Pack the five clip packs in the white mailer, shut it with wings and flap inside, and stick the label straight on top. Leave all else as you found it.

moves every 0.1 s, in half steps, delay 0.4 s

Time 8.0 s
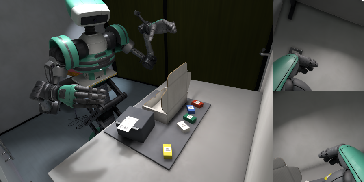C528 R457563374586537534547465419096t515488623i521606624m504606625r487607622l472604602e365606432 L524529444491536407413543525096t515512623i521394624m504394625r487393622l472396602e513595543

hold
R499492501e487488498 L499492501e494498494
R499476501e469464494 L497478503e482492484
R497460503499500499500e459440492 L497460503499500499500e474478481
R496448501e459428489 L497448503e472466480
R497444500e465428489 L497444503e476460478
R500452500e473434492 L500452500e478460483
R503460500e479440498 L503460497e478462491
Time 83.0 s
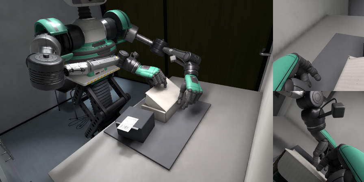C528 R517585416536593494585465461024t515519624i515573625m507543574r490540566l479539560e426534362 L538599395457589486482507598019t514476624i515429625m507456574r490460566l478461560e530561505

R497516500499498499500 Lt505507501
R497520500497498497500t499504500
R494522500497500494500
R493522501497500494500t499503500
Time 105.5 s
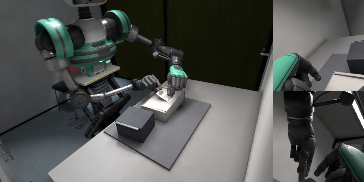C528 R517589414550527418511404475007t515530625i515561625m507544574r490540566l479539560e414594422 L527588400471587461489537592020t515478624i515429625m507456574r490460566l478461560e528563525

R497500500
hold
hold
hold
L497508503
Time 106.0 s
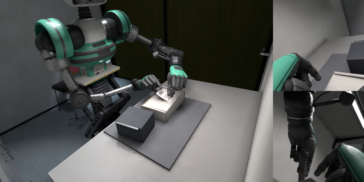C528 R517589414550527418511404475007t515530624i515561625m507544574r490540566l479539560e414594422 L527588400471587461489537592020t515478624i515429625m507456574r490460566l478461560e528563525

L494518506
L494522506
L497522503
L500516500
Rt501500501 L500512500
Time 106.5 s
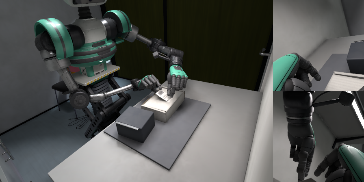C528 R517589414550527418512404475007t515530624i515561625m507544574r490540566l479539560e413594422 L527588401471587461489538592020t515478624i515429625m507456574r490460566l478461560e528563525

hold
L499508499t499502501
R499502501
R497504503 Lt498504501
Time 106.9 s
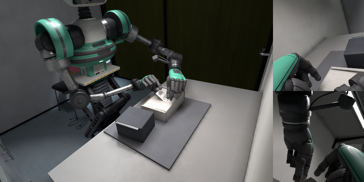C528 R517589414550527418512404475007t515530624i515561625m507544574r490540566l479539560e413594422 L526592401471587461489538592020t515477624i515429625m507456574r490460566l478461560e527564526

R497502503
R497500503 Lt498505501
R497500503t500501499
Rt500502499 Lt498505501
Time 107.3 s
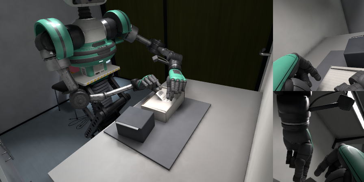C528 R516589415550527418511404475007t515530625i515561625m507544574r490540566l479539560e413594422 L526593401471587461489538592018t516475624i515429625m507456574r490460566l478461560e527565526

R499500499t500502499 Lt497506501
R499500499t500502500
Lt497507501
R500500500
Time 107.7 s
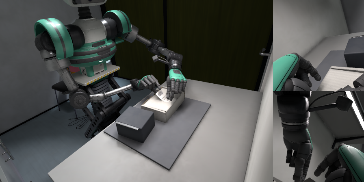C528 R516590415550527418511404475007t515530625i515561625m507544574r490540566l479539560e413594422 L526593401471587461489538592018t516475624i515429625m507456574r490460566l478461560e527565526

hold
Lt497508500
hold
hold
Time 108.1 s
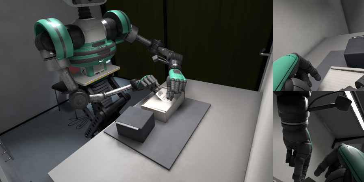C528 R515590415550527418511404475005t515532624i515561625m507544574r490540566l479539560e412595422 L526592401471587461489538592018t516476624i515429625m507456574r490460566l478461560e527565526

R500498500 L499508501t497508501
R493498507 L499498501
R480498514 L497490503t497508501
R460492519 L481490515t497508501e502490520
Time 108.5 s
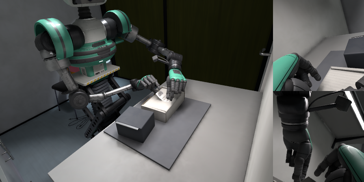C528 R515590416550527418511404475004t515533624i515561625m507544574r490540566l479539560e412595422 L526592401471587461489538592019t516477624i515429625m507456574r490460566l478461560e527565525

R443486519 L465498528e501490533
R438486510 L471508522t502496500
R442488500e455500479 L489516508t503493499
R462494495 L500516500t503494499
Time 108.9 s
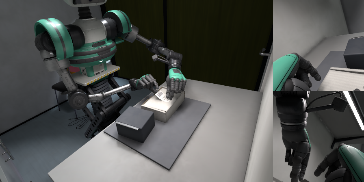C528 R512589417550527418512404475004t515533624i515561625m507544574r490540566l479539560e411595423 L525591402471587461489537592025t513483625i515429625m507456574r490460566l478461560e527564526

R482498495 L501514499
L500510497
Lt499501501
Lt499503501
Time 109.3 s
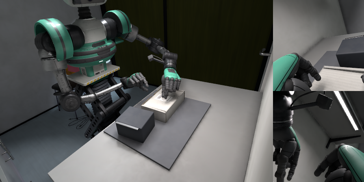C528 R500586419550527418512404475004t515533624i515561625m507544574r490540566l479539560e401596420 L521593406471587461489538592021t515478624i515429625m507456574r490460566l478461560e527563530

L500504497t498504501
L500496497t498505501
L497488500t498506501
L481488512t498506501
L467494526t500501500
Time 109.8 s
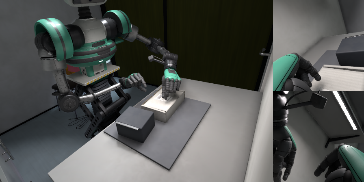C528 R499586419550527418512404475004t515533624i515561625m507544574r490540566l479539560e399596419 L521593406471587461489537592016t517474624i515429625m507456574r490460566l478461560e527563530

L471508522t500499500
L489516508
L500514500t500499500
L501512499
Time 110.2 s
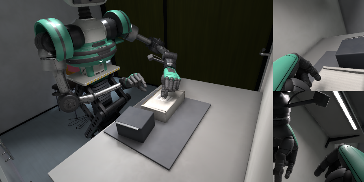C528 R499586419550527418512404475004t515533624i515561625m507544574r490540566l479539560e399596419 L520592406471587461489537592022t515479625i515429625m507456574r490460566l478461560e527563532

hold
hold
hold
Lt498502500
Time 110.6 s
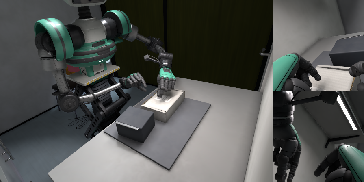C528 R499586419550527418511404475004t515533624i515561625m507544574r490540566l479539560e399595419 L516593409471587461489538592020t516477624i515429625m507456574r490460566l478461560e526563535

hold
R502500496 Lt497503500
Lt497503501
hold
Lt497504501
hold
Rt500497500i500503500 Lt496508500i500497500
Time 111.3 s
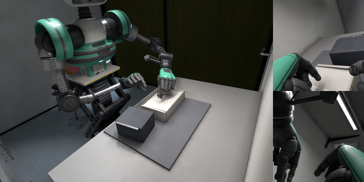C528 R499586419550527418512404475004t515533624i515561625m507544574r490540566l479539560e399596419 L516593409471587461489537592019t516476624i515429625m507456574r490460566l478461560e526563535

Rt500492500i500509500 L500504497t496515500i500491500
Rt500487500i500514500 L500496500t496518500i500490500
Rt500485500i500515500 L507482510500496500500t496519500
L514470526500494500500t497516499
L522460543500490503500t500505500
L531454559498484504500t502495500
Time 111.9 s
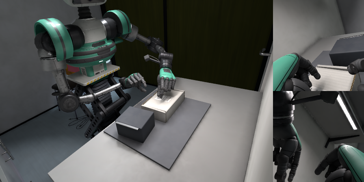C528 R499586418550527418512404475013t515527625i516566625m507544574r490540566l479539560e399596419 L516593409471587461489537592026t515480624i515423625m507456574r490460566l478461560e526563534

L539456573498480504500t503492500
L545460582500478503500t502493500
L546462586501478504500
L543462583501478504500
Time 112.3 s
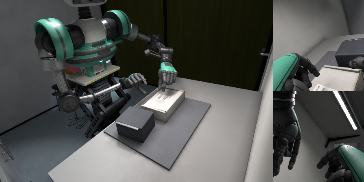C528 R499586418550527418512404475031t515515625i516579625m507544574r490540566l479539560e399596419 L520586416472587459483537591044t512496624i515418625m507456574r490460566l478461560e526559540

R500500500 L539466573501480504500
L534472562500484503500
L525480543500488503500
L515488527
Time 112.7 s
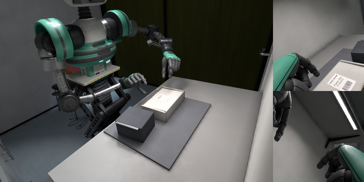C528 R499586419550527418512404475032t515515625i516579625m507544574r490540566l479539560e399595419 L530577433477586455467537587036t515489624i515418625m507456574r490460566l478461560e524543558

L508494511501498501500
L504498504500498500500
hold
L500500500
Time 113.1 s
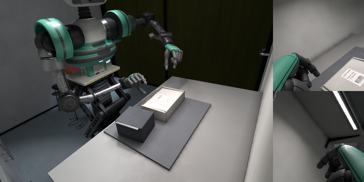C528 R499586419550527418512404475032t515515625i516579625m507544574r490540566l479539560e399595419 L536572444480586452457536583036t515488624i515418625m507456574r490460566l478461560e518522568

hold
hold
R499500501
hold
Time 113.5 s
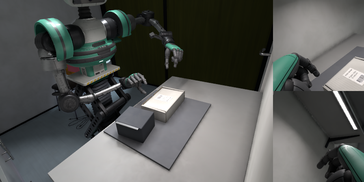C528 R499586418550527418512404475032t515515625i516579625m507544574r490540566l479539560e399596419 L537572445481586452456536582036t515488624i515418625m507456574r490460566l478461560e518519568

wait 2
R494494500
R489488500
R480480497
R469472494
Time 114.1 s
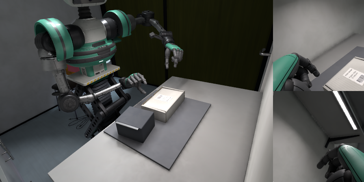C528 R499586419550527418512404475032t515515625i516579625m507544574r490540566l479539560e399596419 L537572445481586452456536582036t515488624i515418625m507456574r490460566l478461560e518519568

R459464492
R455458493
R458460493e471494481
R465468495e478494483
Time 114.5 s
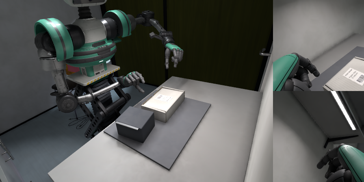C528 R496583418550528418512404475032t515515625i516579625m507544574r490540566l479539560e397595419 L537572445480586452456536582036t515488624i515418625m507456574r490460566l478461560e518519568

R476478495
R485486495
R493492498
hold
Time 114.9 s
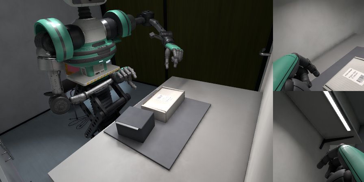C528 R487575417550528418512404475032t515515625i516579625m507544574r490540566l479539560e390594415 L537572445480586452456536582036t515488624i515418625m507456574r490460566l478461560e518520568

hold
R500500500
hold
hold
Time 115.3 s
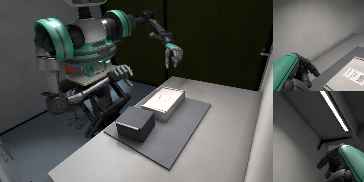C528 R484573416550528418512404475032t515515625i516579625m507544574r490540566l479539560e387594414 L537572445480586452456536582036t515488624i515418625m507456574r490460566l478461560e518520568

hold
hold
hold
hold
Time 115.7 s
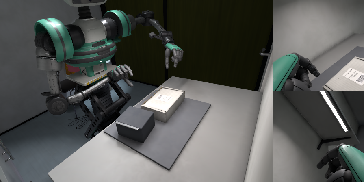C528 R484573416550527418512404475032t515515625i516579625m507544574r490540566l479539560e387594414 L537572445480586452456536582036t515488624i515418625m507456574r490460566l478461560e518520568

hold
hold
hold
hold
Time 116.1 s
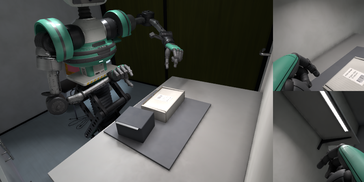C528 R484573416550527418512404475032t515515625i516579625m507544574r490540566l479539560e387594414 L537572445481586452456536582036t515488624i515418625m507456574r490460566l478461560e518519568

done
